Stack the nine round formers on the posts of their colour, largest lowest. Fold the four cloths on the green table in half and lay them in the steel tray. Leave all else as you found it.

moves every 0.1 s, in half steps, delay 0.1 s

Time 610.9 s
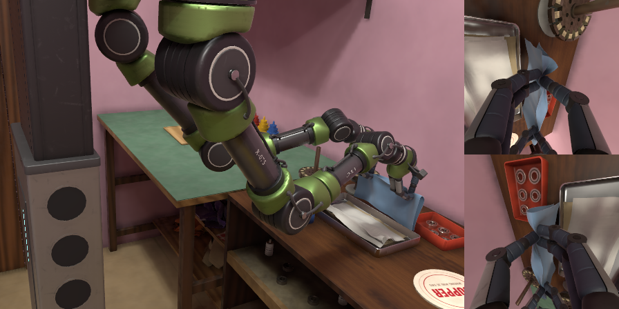C521 R638637541541588523423547456000t500487643i512500643m488498645e540612462 L620635575540589523577453544000t500505645i512491646m488491647e502609534

R472510483 L472510486
R472510483500500503500 L472510486499500501500
R472510483 L472510486499500501500
R474510484500500503500 L471510485
R471510485497500503500 L471510485497500503500
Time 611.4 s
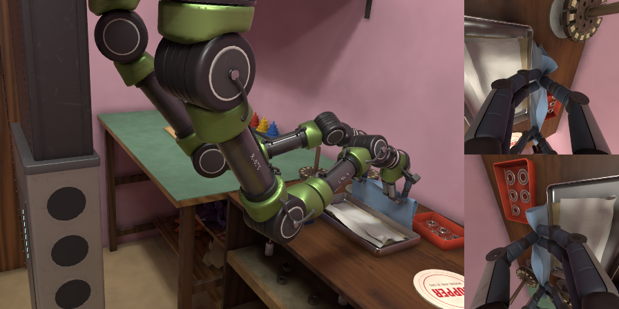C521 R632639537539589523423546456000t500487643i512500643m488498645e536616459 L614638572539589522577455544000t500505645i512491646m488491647e497613532

R471510485 L471510485
R472510483 L472510486
R474510484499500501500 L472510486500500503500
R474510484 L472510486
R472510486499500501500 L474510484500500503500
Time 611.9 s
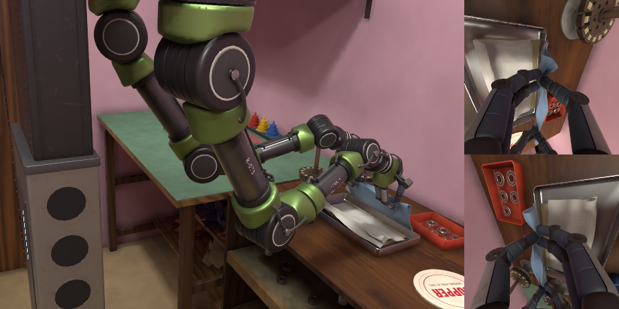C521 R627642534538590522422544455000t500487643i512500643m488498645e531619456 L609640569538590522578457545000t500505645i512491646m488491647e492617531

R471512485 L474510484499500501500
R472510486500500503500 L472512486497500503500
R474514484499500504500 L472512486
R475514486 L472516486
R475518486 L475518486499500501500
